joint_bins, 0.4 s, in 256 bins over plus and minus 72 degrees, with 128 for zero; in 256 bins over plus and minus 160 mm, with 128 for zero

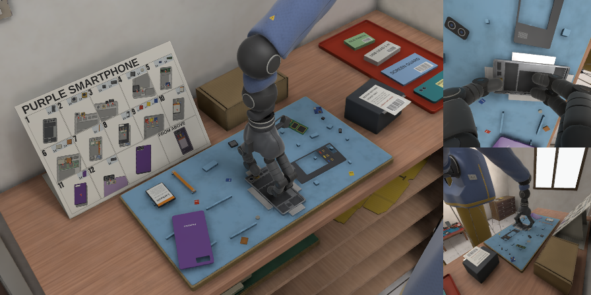R joints 103 18 -121 113 -60 3 6, 629 -6 36, -5 1 -100, -100 7 5, 53, tips 0 -38 163, 15 37 164, -15 37 164. Torso joints 703. Camera -46 645 1034, 58 -45 -68, -67 -74 -8

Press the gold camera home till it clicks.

129 128 128 128 128 128 129 94 128 127 130 128 130 130 128 130 130 128
